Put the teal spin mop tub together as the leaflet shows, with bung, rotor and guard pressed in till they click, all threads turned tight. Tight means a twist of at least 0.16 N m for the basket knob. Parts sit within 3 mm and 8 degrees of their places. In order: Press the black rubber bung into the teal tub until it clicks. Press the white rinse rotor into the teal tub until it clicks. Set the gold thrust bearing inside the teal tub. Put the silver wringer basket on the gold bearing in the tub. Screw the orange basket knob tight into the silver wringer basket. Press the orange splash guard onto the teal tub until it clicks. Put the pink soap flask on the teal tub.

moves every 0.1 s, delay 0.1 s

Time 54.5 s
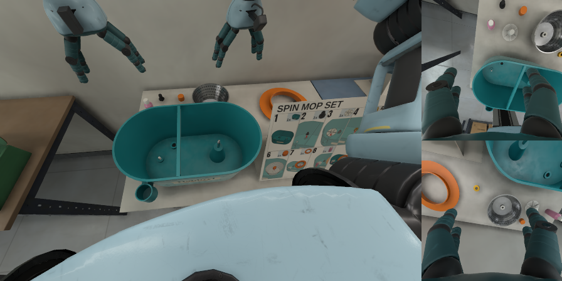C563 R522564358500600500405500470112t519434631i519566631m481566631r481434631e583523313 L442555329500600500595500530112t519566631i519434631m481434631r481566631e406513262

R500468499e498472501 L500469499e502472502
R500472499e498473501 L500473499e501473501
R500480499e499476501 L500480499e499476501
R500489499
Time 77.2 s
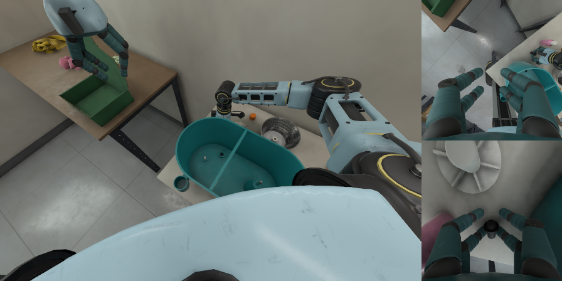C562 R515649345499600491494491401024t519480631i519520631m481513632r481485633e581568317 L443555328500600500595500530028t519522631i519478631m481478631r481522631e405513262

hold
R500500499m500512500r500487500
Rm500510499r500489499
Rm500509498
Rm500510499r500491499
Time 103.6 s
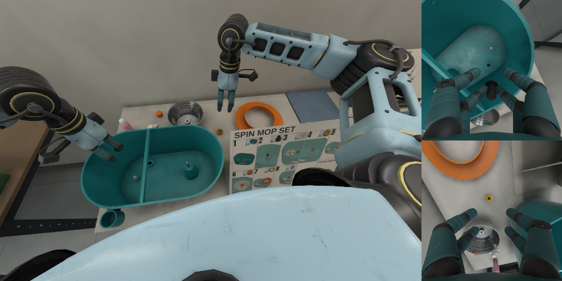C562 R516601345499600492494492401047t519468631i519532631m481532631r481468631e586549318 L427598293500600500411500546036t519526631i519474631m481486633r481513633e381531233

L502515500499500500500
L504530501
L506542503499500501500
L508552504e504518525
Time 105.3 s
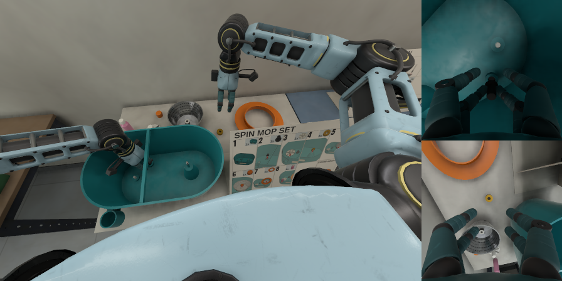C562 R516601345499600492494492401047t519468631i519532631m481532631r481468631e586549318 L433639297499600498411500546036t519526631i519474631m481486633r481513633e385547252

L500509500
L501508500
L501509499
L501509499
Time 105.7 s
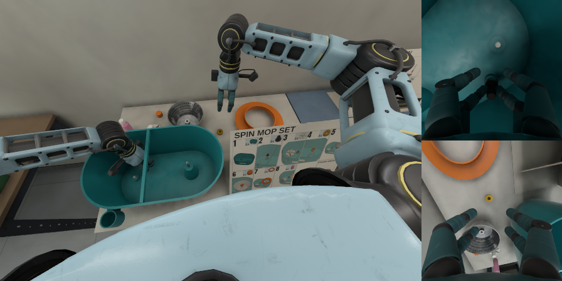C562 R516601345499600492494492401047t519468631i519532631m481532631r481468631e586549318 L433642297499600498411500546036t519526631i519474631m481486633r481513633e385548253

L500509499
L500508499
L500509499499500501500
L500510499
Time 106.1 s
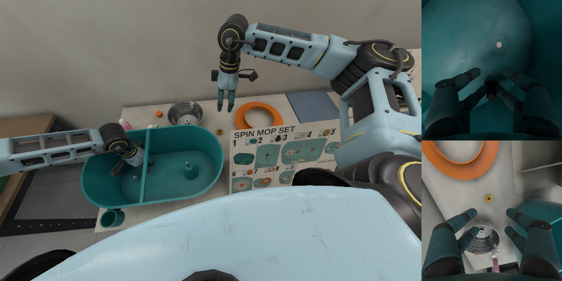C562 R515601345499600492494492401047t519468631i519532631m481532631r481468631e586549318 L433644298499600498411500546036t519526631i519474631m481486633r481513633e386549254

L500511498
L499512498499500500500
hold
hold
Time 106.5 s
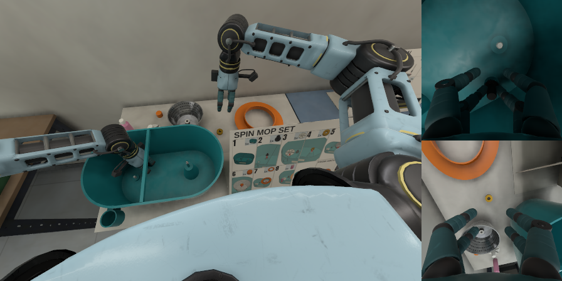C562 R515601345499600492494492401047t519468631i519532631m481532631r481468631e586549319 L433646298498600498411499546036t519526631i519474631m481486633r481514633e386550255

hold
hold
L500503499
L499498499
L500496499
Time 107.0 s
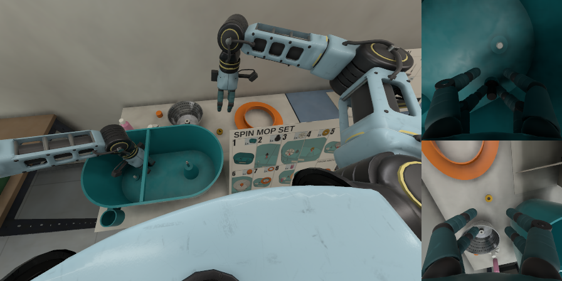C562 R515601346499600492494492401047t519468631i519532631m481532631r481468631e585549319 L432646298499600499411500546036t519526631i519474631m481486632r481514633e386550254

L500497499
hold
hold
hold
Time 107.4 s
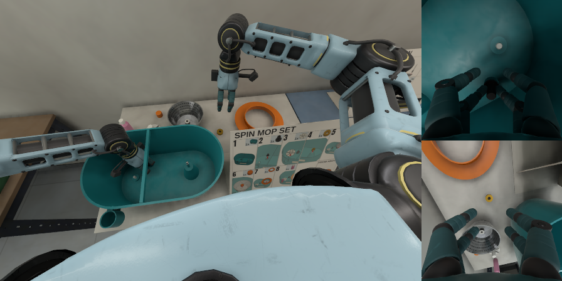C563 R516601345499600492494492401047t519468631i519532631m481532631r481468631e586549318 L433645297498600497411500546036t519526631i519474631m481486633r481513633e386550253

hold
Lm500508498r500493498
L500499499m500500499r500499500
Lt500502500i500498500m500498500r500502500
Lt500503500i500497500m500496499r500504499
Lt500501500i500499500r500503499
Lt500497500i500503500
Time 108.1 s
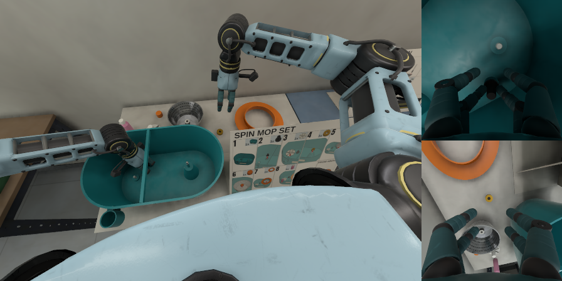C562 R516601345499600492494492401047t519468631i519532631m481532631r481468631e586549318 L432645297498600497411500546039t519527631i519473631m481483633r481516633e386550254

Lm500491499r500510499
Lm500493499r500508499
L501496499t500504500i500497500m500490499r500511499
L500487499r500507499
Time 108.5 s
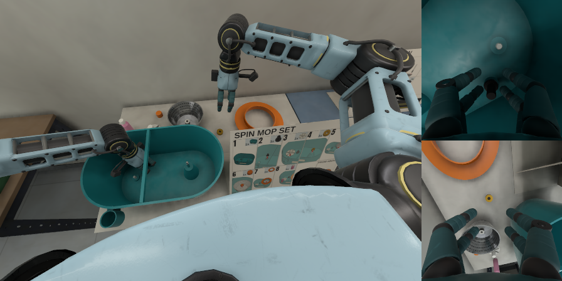C562 R516601345499600492494492401047t519468631i519532631m481532631r481468631e586549318 L432645297498600497411500546034t519525631i519475631m481476632r481524632e386550254

L499472498e496486492
L497456497e492479484
L494443495e492476480
L493435494
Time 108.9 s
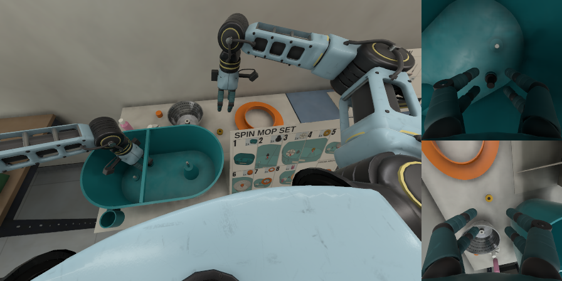C562 R516601345499600492494492401047t519468631i519532631m481532631r481468631e586549318 L432634297498600498411500546042t519529631i519471631m481471632r481529631e384545251

L492432494
L492433495r500499500
L494438504499501500500
L498447519499502500500
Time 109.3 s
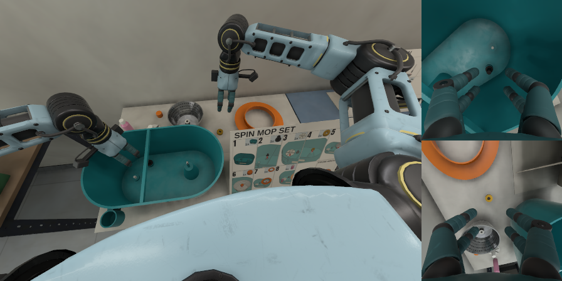C562 R516601345499600492494492401047t519468631i519532631m481532631r481468631e586549318 L429611295498600498411499546042t519529631i519471631m481470632r481529631e381538241

L502459537499503500500e514481525
L504472553500503500500e521483539
L505483563500503500500e526488546
L506492567501503500500e530496549
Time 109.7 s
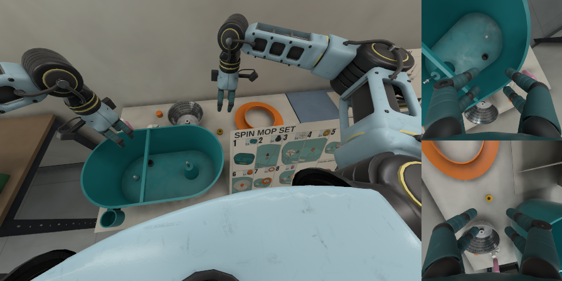C562 R515601345499600492494492401047t519468631i519532631m481532631r481468631e586549318 L429598309499600497413500549042t519529631i519471631m481470632r481529631e385532247

L506502567502503499500e533503549
L506513565502503499500
L504527559502503500500
L504541551503503500500
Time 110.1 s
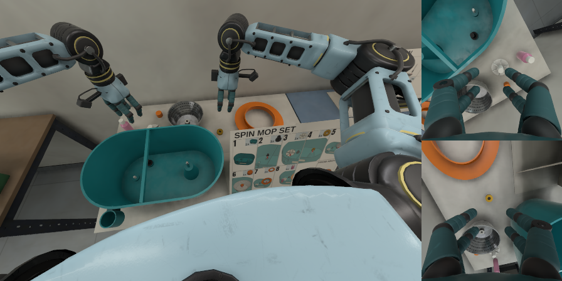C563 R516601345499600492494492401047t519468631i519532631m481532631r481468631e586549318 L431599332500600497415501552042t519529631i519471631m481470632r481529631e395532263

L503552540503503500500
L502561529503503500500
L501563519503503500500
L500561511
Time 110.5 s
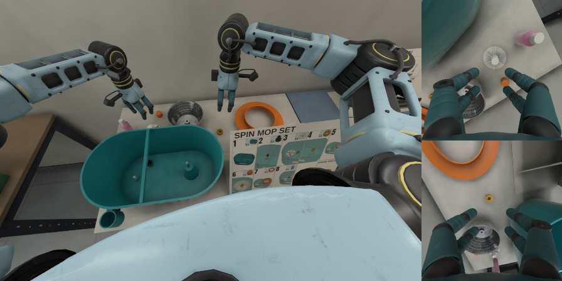C563 R516601345499600492494492401047t519468631i519532631m481532631r481468631e586549317 L432617346500600498417502555042t519529631i519471631m481470632r481529631e406542275

L500551505502502500500
L500538501
L500523499
L499511499
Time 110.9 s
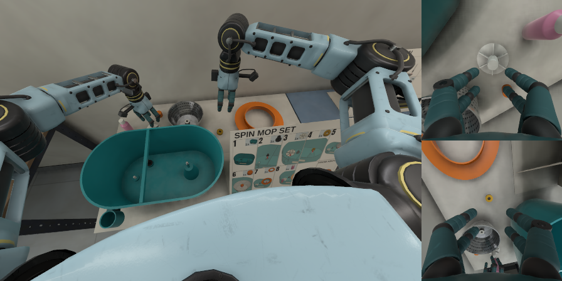C563 R516601345499600492494492401047t519468631i519532631m481532631r481468631e586549317 L432633348501600499418501557042t519529631i519471631m481470632r481529631e411552279

hold
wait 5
L500500498
hold
hold
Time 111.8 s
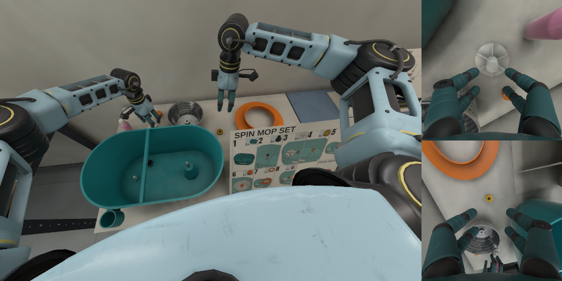C563 R516601345499600492494492401047t519468631i519532631m481532631r481468631e586549318 L431635348500600500418501557042t519529631i519471631m481470632r481529631e411554279

hold
L499505499
L499511499501501500500
L500517499
L500519499
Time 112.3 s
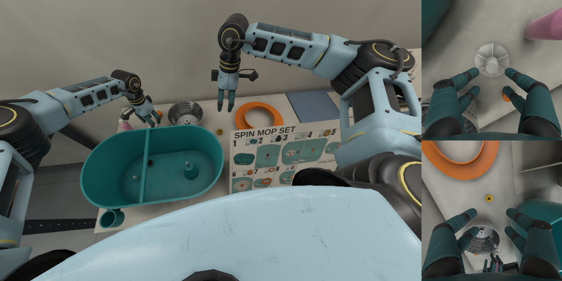C563 R516601345499600492494492401047t519468631i519532631m481532631r481468631e586549318 L431637348500600500418500557042t519529631i519471631m481470632r481529631e412555279

L500517498
L499512499
hold
L500502499
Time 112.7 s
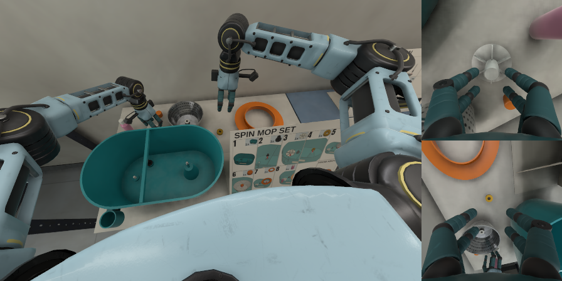C563 R516601345499600492494492401047t519468631i519532631m481532631r481468631e586549317 L431643348500600500418500558042t519529631i519471631m481470632r481529631e413558279

hold
hold
Lt500488500i500512500m500513500r500488500
hold
Lt500487500i500512500m500513500r500487500
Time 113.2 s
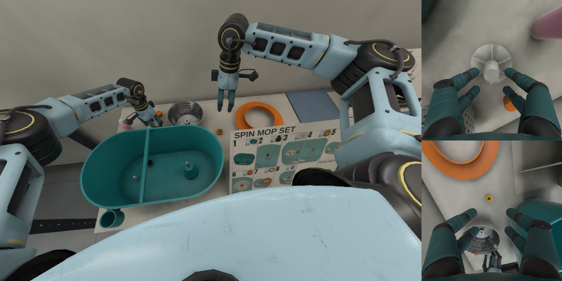C563 R516601345499600492494492401047t519468631i519532631m481532631r481468631e586549318 L431644348500600500418500558039t519528631i519473631m481472632r481527631e413559279

Lt500495499i500508498m500508498r500492498
Lt500483492i500527487m500525487r500475487
Lt500471483i500542472m500539473r500462473
Lt500470482i500544469m500537472r500464473
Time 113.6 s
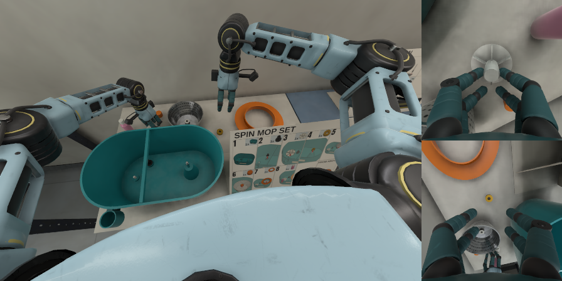C563 R516601345499600492494492401047t519468631i519532631m481532631r481468631e586549318 L431644348500600500418500558021t519518631i519481631m481488630r481512629e413559279

Lt500469482i500545467m500530476r500470477
Lt500468481i500548463m500532473r500468474
Lt500467480i500548461m500533472r500467473
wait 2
L500491498t500468481i500548462
L500480498
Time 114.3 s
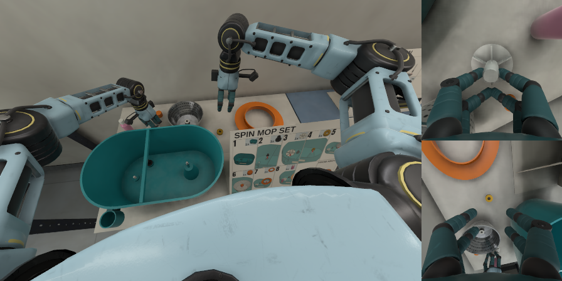C563 R516601345499600492494492401047t519468631i519532631m481532631r481468631e586549318 L431644348500600500418500558018t519516630i519482631m481495626r481504626e413559279

L500463497i500548463m500532473r500468473
L499449495
L499438494
L499433491e487464492
